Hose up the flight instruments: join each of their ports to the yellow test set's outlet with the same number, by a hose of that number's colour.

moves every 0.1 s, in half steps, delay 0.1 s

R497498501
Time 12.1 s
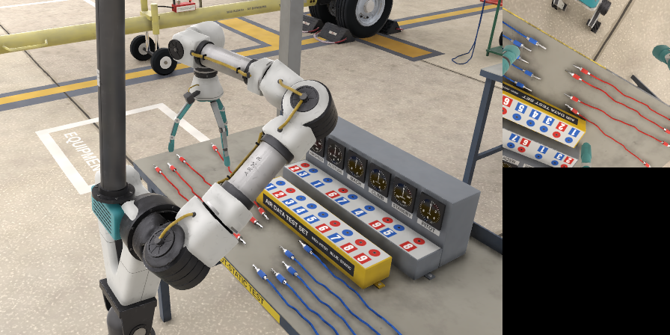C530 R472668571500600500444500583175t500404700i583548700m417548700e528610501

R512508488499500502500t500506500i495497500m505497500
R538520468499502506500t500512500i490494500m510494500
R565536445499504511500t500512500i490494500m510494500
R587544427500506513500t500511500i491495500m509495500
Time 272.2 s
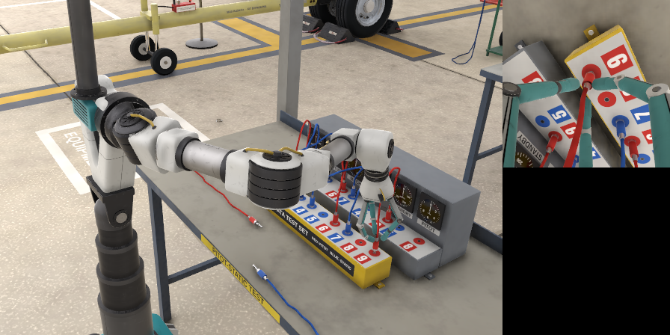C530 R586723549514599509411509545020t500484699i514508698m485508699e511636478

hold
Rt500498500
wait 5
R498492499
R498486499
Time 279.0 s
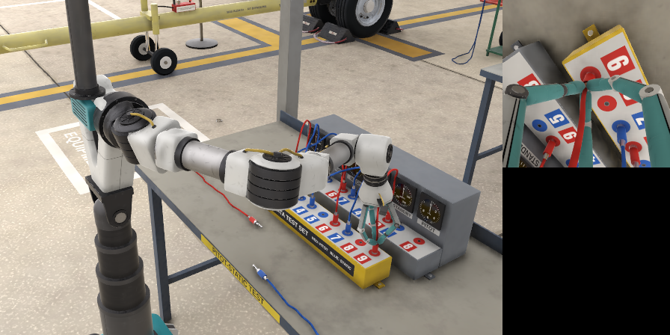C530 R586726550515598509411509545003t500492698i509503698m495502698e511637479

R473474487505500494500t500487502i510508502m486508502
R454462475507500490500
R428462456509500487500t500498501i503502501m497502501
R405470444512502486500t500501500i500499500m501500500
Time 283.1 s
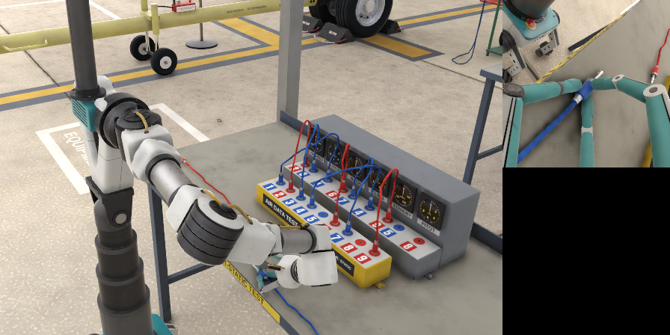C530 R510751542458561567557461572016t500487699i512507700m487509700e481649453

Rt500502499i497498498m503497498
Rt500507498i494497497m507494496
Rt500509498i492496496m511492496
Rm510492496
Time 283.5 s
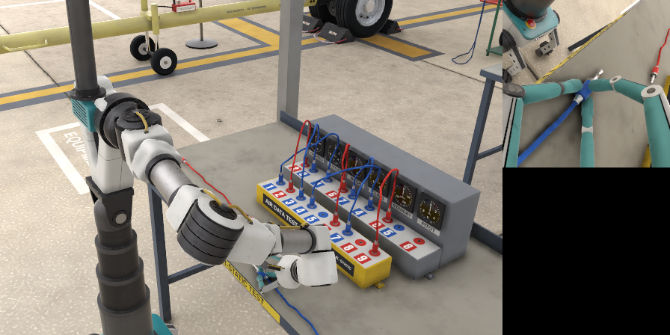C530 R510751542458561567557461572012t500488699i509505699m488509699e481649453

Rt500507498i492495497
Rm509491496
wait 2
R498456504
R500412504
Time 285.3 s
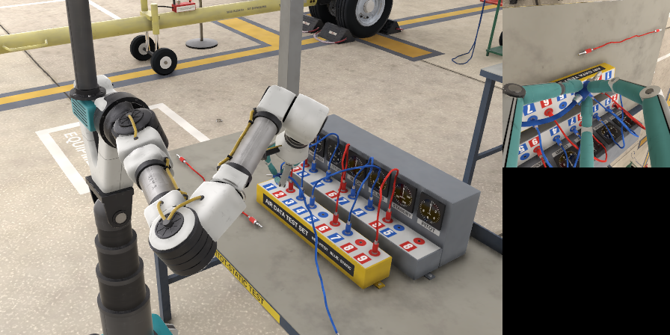C530 R520671551490583555496444583010t500488699i507504698m488508699e472649449

R605502467479442412500
R621550455477444420500
R624582448476448428500i498498499m510490495
R625598446475452434500e471512490
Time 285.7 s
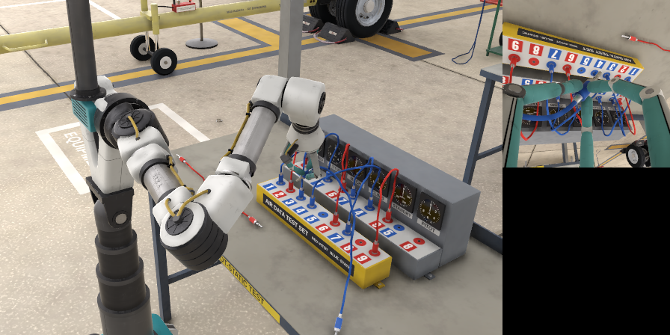C530 R538674545512588547452464580010t500488699i507504698m488508699e474649450

R623604445474454440500e476508490
R625606446473456446500e490508497
R627608447474458454500
R630606450476458459500
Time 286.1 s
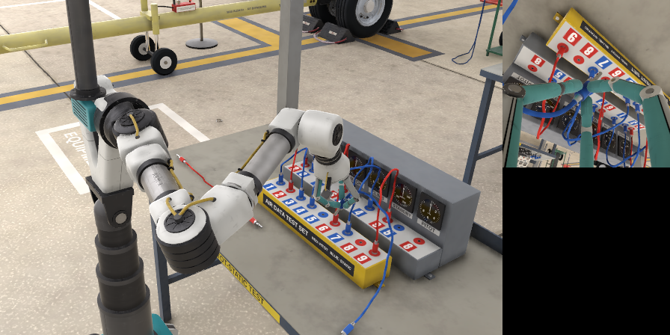C530 R560690535529587540425495566011t500488699i507504698m488508699e471650449

R635602462478460464500
R643594477478462471500
R648582507482468478500
R650568539486472484500
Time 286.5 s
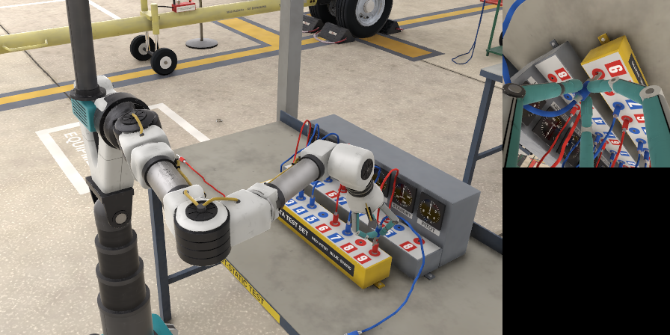C530 R583706529536586536413517545011t500488699i507504698m488508699e478648451

R644552574490480488500
R630538602494488490500
R598530631496494494500e618482612
R561524651i493496498m510494497e599484607
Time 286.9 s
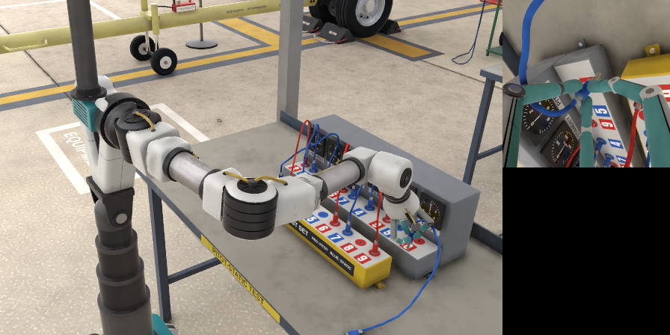C530 R609716543537586536409525533010t500488699i507504698m488508699e503643470

R516518657
R480512653
R467514633t500505499i497498499m507495498
R471514613
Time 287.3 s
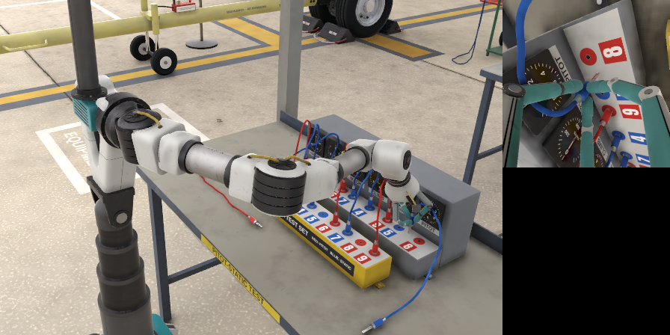C530 R611719566537586535409526533010t500488699i506504698m488509699e512641481

R483510574
Rt500506498m508494497
hold
hold
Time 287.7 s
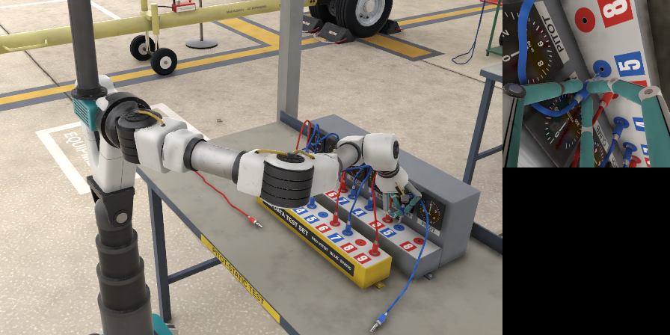C530 R609721578538586535409526533010t500488699i506504698m487509700e517642487

hold
hold
R495504497498500495500
R493510496497500492500
R493510496497500492500
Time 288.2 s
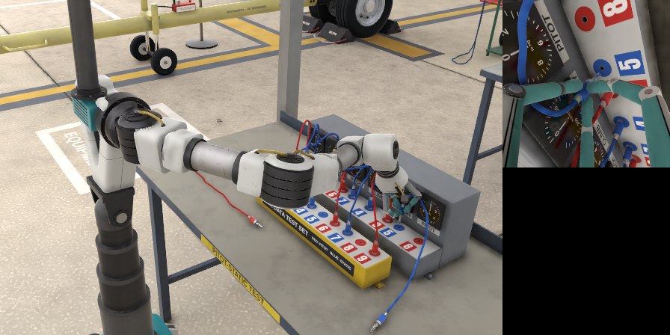C530 R609721577538585535410527533010t500488699i506504698m488509700e517642487

hold
hold
hold
hold
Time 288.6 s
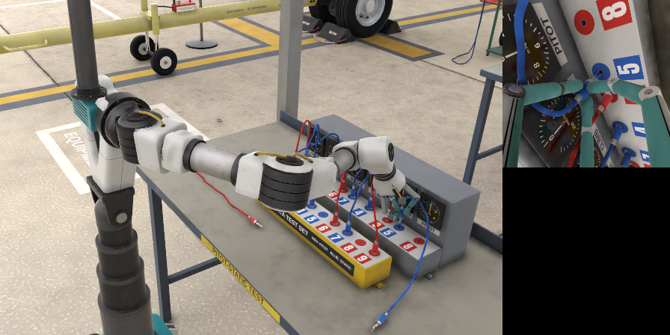C530 R609722577541584535410530533010t500488699i506504698m488509700e516643486

R497502501
R497506501
R497512501
R496512500
R496512500
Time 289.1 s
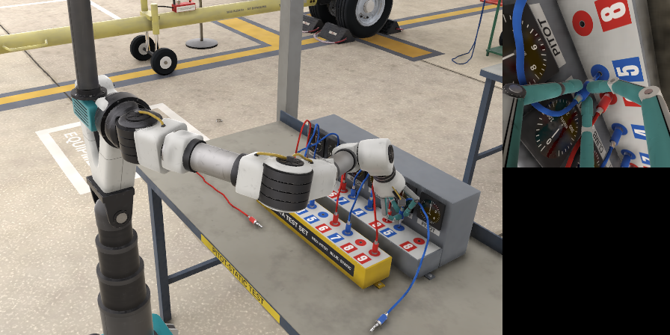C530 R609724577541584535410530533010t500488699i506504698m488509700e516643486

R497510501
R497506501
hold
hold
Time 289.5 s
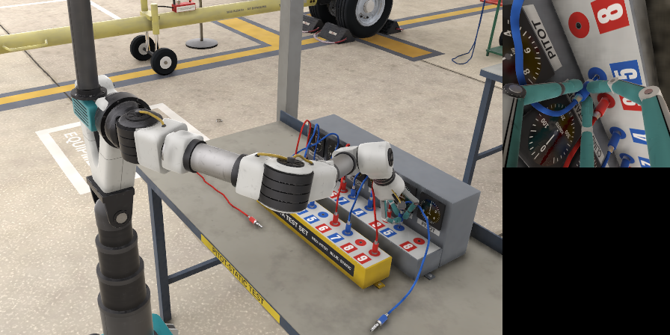C530 R609726577541585535410530533010t500488699i506504698m487509700e517644487

hold
R496498503498502499500t500505499m507494498e504492506
R496498503497502501500t500501500i502501500m504496499e506492510
R499496506497504505500t500497500i506504501m500499500
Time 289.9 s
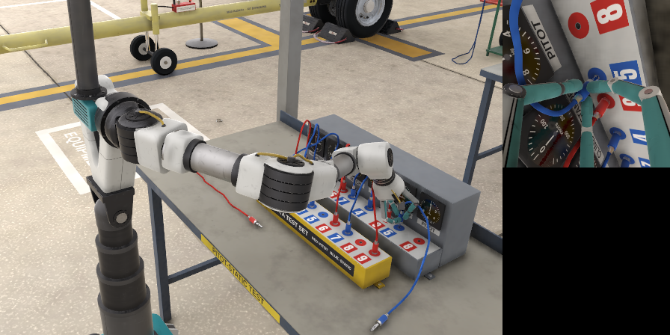C530 R609726577541585534411530533010t500488699i506504698m487508700e517644487

R505494509496508512500t500496500i508504501m499500500
R507494512495510515500
R507492512494512517500t500498500m499500499
R502492510494508513500
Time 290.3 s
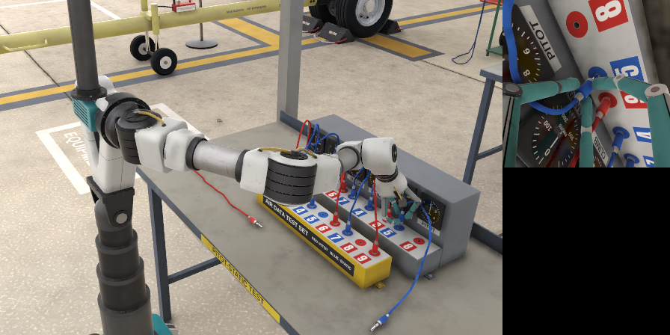C530 R610726578537588531410525536019t500484700i514508699m486508700e519642490

Rt500501500m499500500
Rt500501500
hold
hold
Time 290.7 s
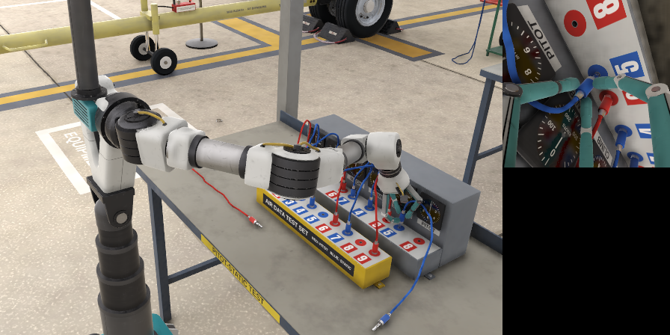C530 R610726579534590528410522538020t500484700i514508699m486508699e521641494

hold
R497498501i499500500m501500500
R501498503i496498500m504497500
R504498502
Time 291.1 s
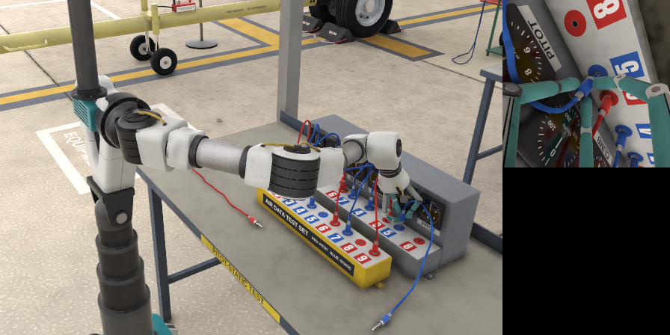C530 R610726579534590528410522538020t500484700i514508699m486508700e521641494

R504496502i496498500m504497500
Rt500501500i499499500m501499500
Rt500505498i493496497m507496497
Rt500510497i487492495m512493495
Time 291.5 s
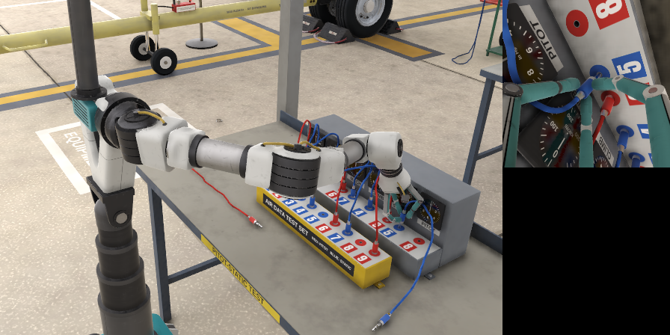C530 R611726579534590528410522538016t500485699i512507700m489507700e521641495

Rt500510497i486492495m513492495
Ri487492495
R495496502
R492496503
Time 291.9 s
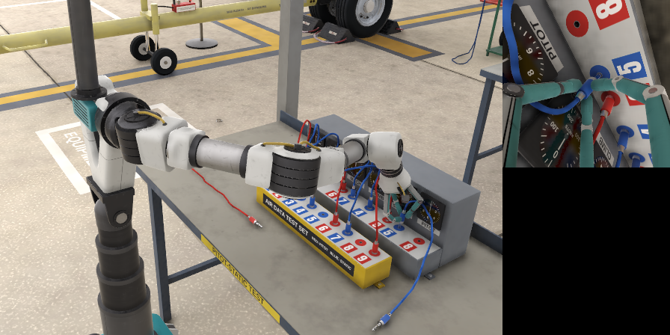C530 R611726579534590528410522538013t500487699i511507699m490507699e521641495

R490496502
Rt500505499i491494497m508494497
hold
Rt500506498
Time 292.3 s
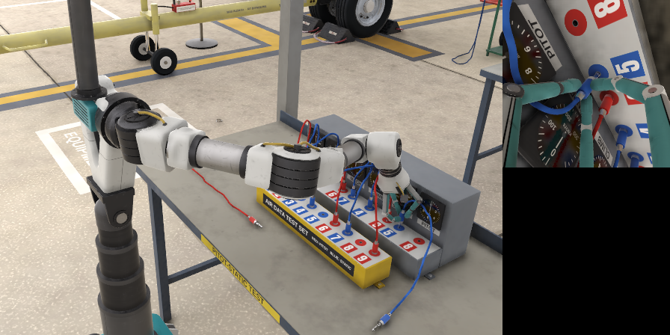C530 R610726579534590528410522538013t500486699i511506699m490506700e521641495

hold
hold
R493500501t500511496i485492494m514492494
R490502502t500516494i479488491m520488491
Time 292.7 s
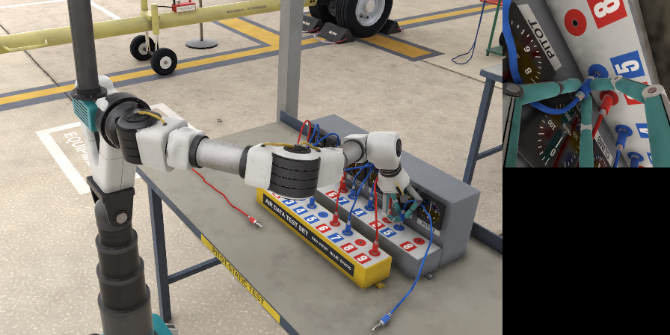C530 R610726579534590528410522538013t500486699i511506699m490506700e521641495

R490506502m521488490
R493512501i479488491
R495516502
R497520501t500518494i477487489m523486489
